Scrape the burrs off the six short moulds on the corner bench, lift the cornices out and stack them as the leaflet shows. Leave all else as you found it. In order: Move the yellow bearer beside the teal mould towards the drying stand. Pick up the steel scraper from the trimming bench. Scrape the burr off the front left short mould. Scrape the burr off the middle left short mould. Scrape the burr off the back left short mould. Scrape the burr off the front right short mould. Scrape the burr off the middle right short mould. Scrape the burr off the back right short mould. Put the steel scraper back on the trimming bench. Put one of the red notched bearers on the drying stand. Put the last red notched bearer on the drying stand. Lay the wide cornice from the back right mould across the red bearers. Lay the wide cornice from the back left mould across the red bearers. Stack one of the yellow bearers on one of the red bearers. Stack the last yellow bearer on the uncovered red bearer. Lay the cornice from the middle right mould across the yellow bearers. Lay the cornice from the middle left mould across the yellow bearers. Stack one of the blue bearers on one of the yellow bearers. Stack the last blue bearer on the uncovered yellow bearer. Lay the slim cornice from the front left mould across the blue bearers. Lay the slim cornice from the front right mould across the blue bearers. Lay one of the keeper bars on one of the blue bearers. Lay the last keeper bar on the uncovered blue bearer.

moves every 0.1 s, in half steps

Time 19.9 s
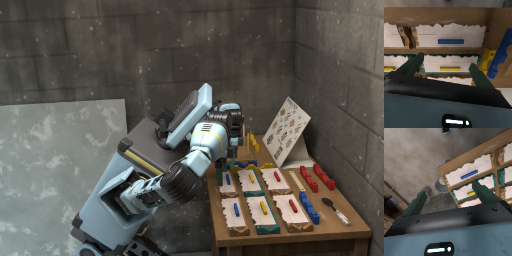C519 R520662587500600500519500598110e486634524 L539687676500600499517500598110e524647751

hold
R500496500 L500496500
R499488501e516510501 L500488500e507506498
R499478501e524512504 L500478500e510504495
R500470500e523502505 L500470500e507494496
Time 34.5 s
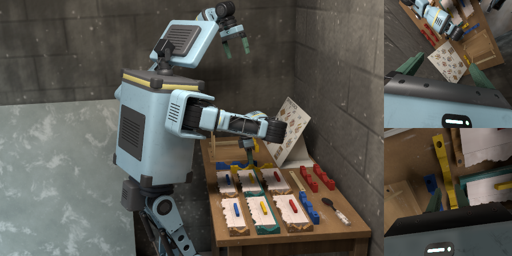C519 R564706720514599500504500400033e577640647 L551575727526596487436527572110e485562774

R503510500
R503510500
R501512501
R501512501
R500512500
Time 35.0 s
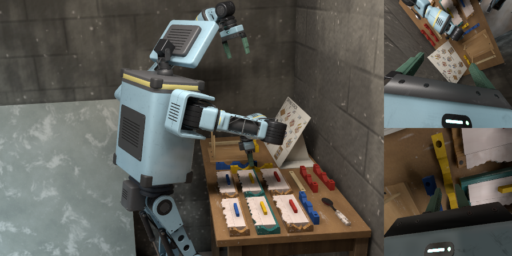C519 R565709720514599500504500400033e577641647 L551575727526596487436527572110e485562774

R501510499
R501510499
R503512500
R503512500
R501510501
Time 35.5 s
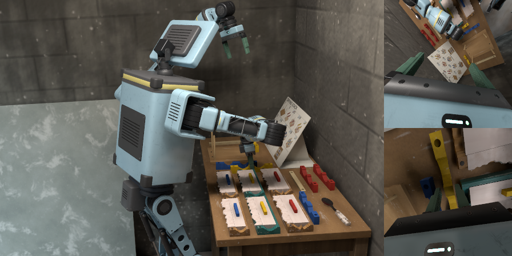C519 R565712720514599500504500400033e577643647 L551575727526596487436527572110e485562774

R501510501
R500510500
hold
hold
R500500500500500500467
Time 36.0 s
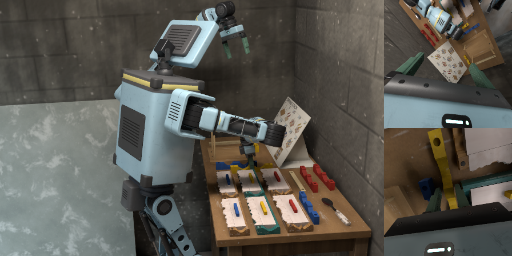C519 R565714720514599500504500400033e576644647 L551575727526596487436527572110e485562774

hold
hold
hold
hold
hold
R500472500
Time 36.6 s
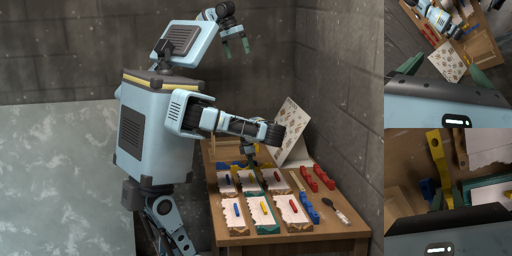C519 R565713720514599500504500400020e576644647 L551575727526596487436527572110e485562774

R503444500500502500500
R510430504500510500500
R517436505500520500500
R526456508499528499500
R530482509499534499500
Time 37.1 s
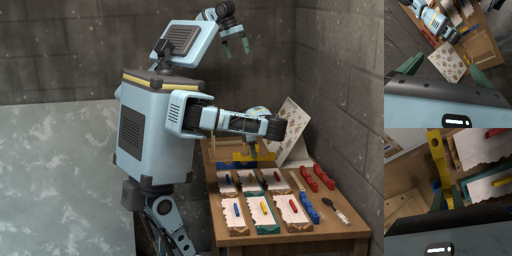C519 R569698721514599498487500401020e578637647 L551575727526596487436527572110e485562774

R531496510500538500500e500494514
R531502513500538500500
R531502513500538500500
R529504513501538499500
R526504513501538499500
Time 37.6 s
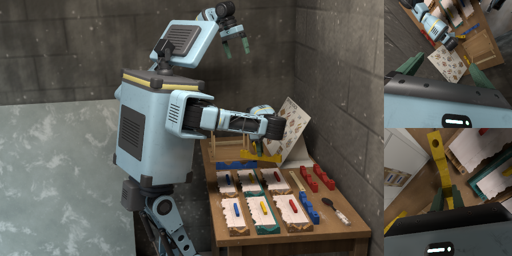C519 R578699724512599493452500412020e578637652 L551575727526596487436527572110e485562774

R524504515500538500500
R523502516500538500500
R522502518500538500500
R519502521500536500500
R518502522500538497500
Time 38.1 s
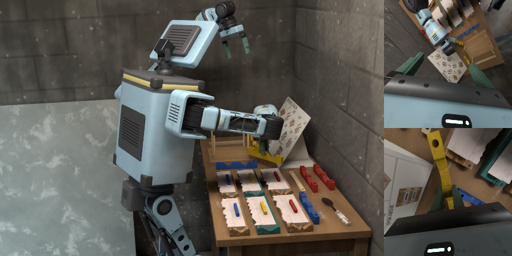C519 R584699729509599489424500435020e576639658 L551575727526596487436527572110e485562774

R516504524500538497500
R512504525500538500500
R506504528500538500500
R504502531500536500500
R501502534500536500500e487496540
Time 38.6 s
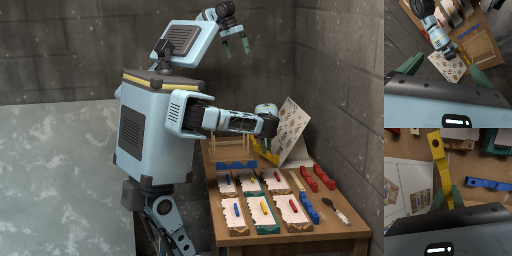C519 R587701737504599487406500466020e573640667 L551575727526596487436527572110e485562774

R498504537501538499500
R493510540501538499500
R488522539500534500500
R491540527500522500500
R496554513
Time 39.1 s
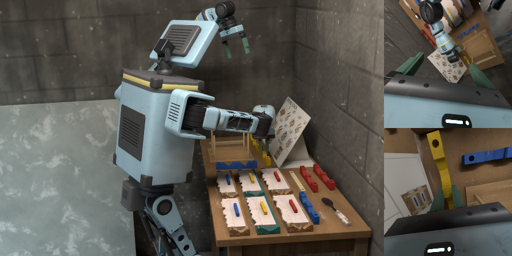C519 R585707746501599486400500494020e568643679 L551575727526596487436527572110e485562774

R500548503501502499500
R500532500500502500512
R500514500500500500500
hold
R500502500
hold
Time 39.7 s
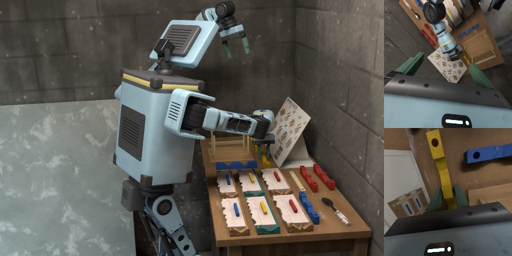C519 R585713746501599486400500494032e566646680 L551575727526596487436527572110e485562774

hold
hold
R500472500
R503446497500502500500
R508436483500512500500
R512444467500524500503e527474462
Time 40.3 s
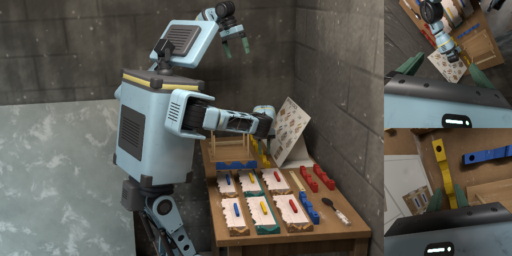C519 R585704744500599486400500498032e569643677 L551575727526596487436527572110e485562774

R517464456500532500500
R521480448500536500500
R521492446501538501500
R521496446501538501500
R521500446500538500500
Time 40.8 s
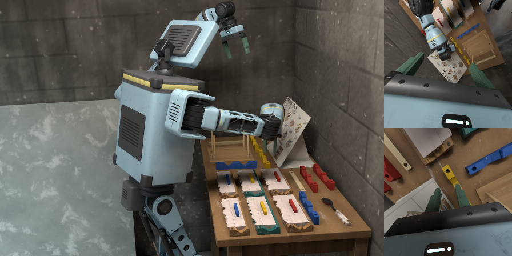C519 R591698731496599488405500531035e575641663 L551575727526596487436527572110e485562774

R523500447500538500500
R523500447500538500500
R523502447501538499500
R520504447501538499500
R520504447500538500500e506496447
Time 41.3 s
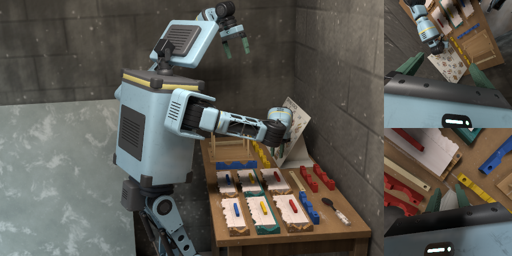C519 R596699716493599491423500563035e576643648 L551575727526596487436527572110e485562774

R523502447500536500500
R523502447500536500500
R521504448500538500500
R523504447501538499500
R523502447501538499500
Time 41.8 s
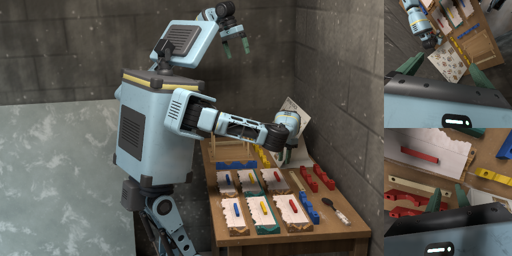C519 R602700701491599495450500587035e576643634 L551575727526596487436527572110e485562774

R523504447500538500500
R523504447499538499500
R523502447499538499500
R521502448501538499500
R523504447501538499500
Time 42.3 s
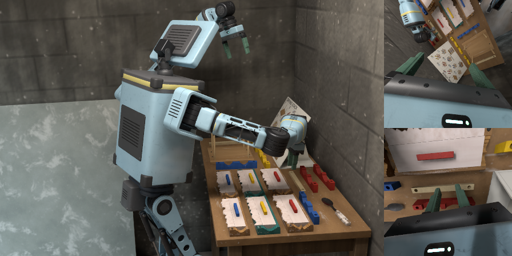C519 R608700686491600499484500599035e574642621 L551575727526596487436527572110e485562774

R523504447500538500500
R523502447499536499500
R524504446499536499500
R523504447499538499500e490486463
R523502447501538499500
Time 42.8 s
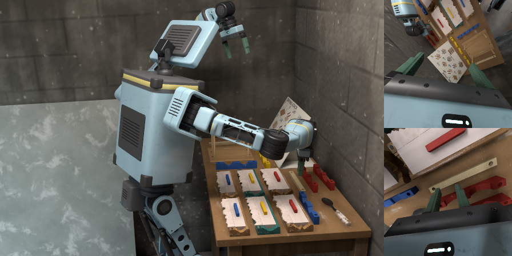C519 R614701672492600501520501598035e571640611 L551575727526596487436527572110e485562774

R523502447501538499500
R524504446499538499500
R523504447499538499500
R523504447499538499500
R523502447499538499500
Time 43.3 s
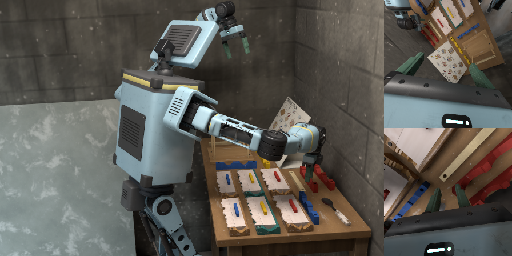C519 R620702657494600504554500584035e568638603 L551575727526596487436527572110e485562774

R523502447500538500500
R524504446500538500500
R524504446499538499500
R523504447499538499500
R523504447499538499500
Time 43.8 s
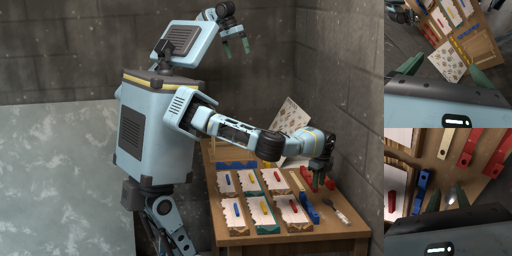C519 R626703642496600505581500559035e565636597 L551575727526596487436527572110e485562774

R523504447499536499500
R524504446499536499500
R522506444499538499500
R523510447499538499500
R523512450499536499500
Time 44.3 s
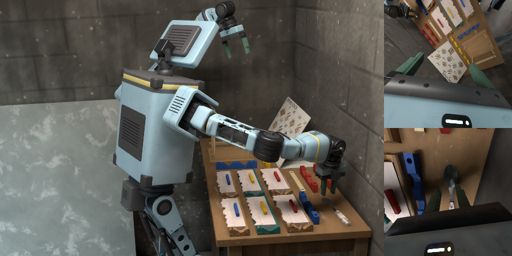C519 R632704627499600505596500527035e563636595 L551575727526596487436527572110e485562774

R516520466500524500500
R507526484499512501500
R501520496e500500506
hold
hold
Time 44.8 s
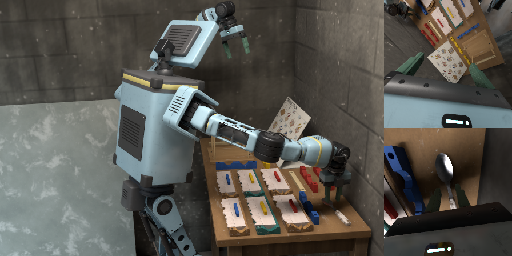C519 R635709622499600505599500515035e564636596 L551574727526596487436527572110e485562774

hold
R500500500
hold
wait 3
R501518499
R503536497501502499500
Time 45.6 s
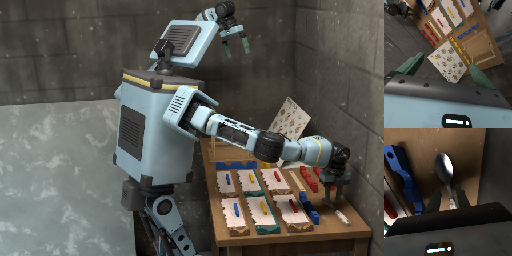C519 R635710622499600505599500515035e564637596 L551575727526596487436527572110e485562774

R501542499
R500534500
R499520501
hold
hold
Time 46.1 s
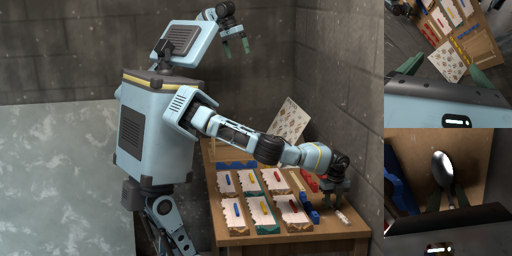C519 R635717622500600505599499514035e564640598 L551575727526596487436527572110e485562774

R500500500500500500465
hold
hold
hold
hold
hold
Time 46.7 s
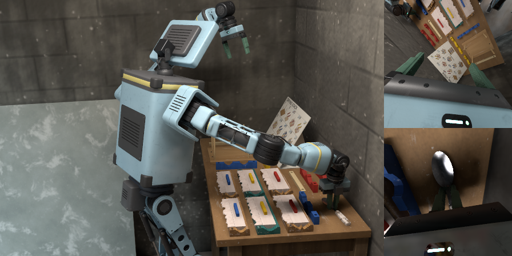C519 R635717622500600505599499514015e564640598 L551575727526596487436527572110e485562774

R495478506499496501500
R488454513497490500500
R477446528497478497500
R463454542497468500500
R457464548496464499500
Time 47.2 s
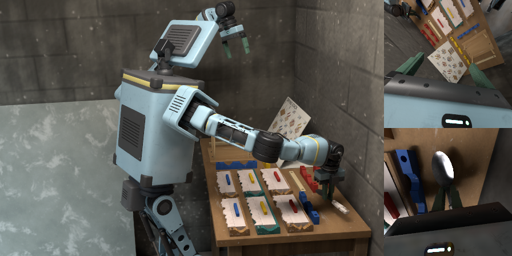C519 R629707628500600503596499530015e562635593 L551575727526596487436527572110e485562774

R457472548496464499500
R457480548496464499500
R457484548496464499500
R457488548496464499500
R459490549496464499500
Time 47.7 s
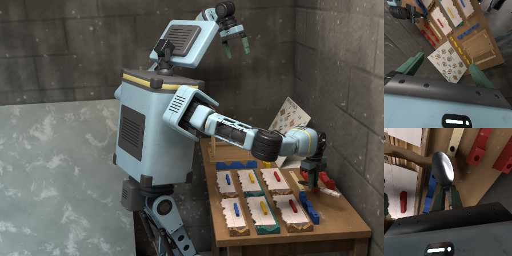C519 R618702641502600499580500560015e561633591 L551575727526596487436527572110e485562774

R458492551497462497500
R459494549497464497500e506496505
R457496548497464497500
R459494549498464496500
R459496549498464496500
